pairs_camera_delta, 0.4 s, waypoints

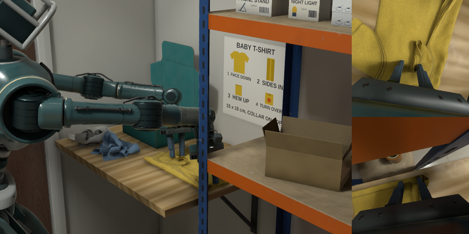R 110 205 1700, 10 99 -8, -80 3 -59, 35. L 5 132 1923, 8 100 2, -78 7 -62, 35. Base. Camera 754, -1 -95 -31

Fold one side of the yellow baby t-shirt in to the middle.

R: position x=+20 y=-6 z=+15 rotation rx=+6.4 ry=-1.0 rz=-7.2 | L: position x=+19 y=-4 z=+15 rotation rx=+4.1 ry=+0.3 rz=-5.4
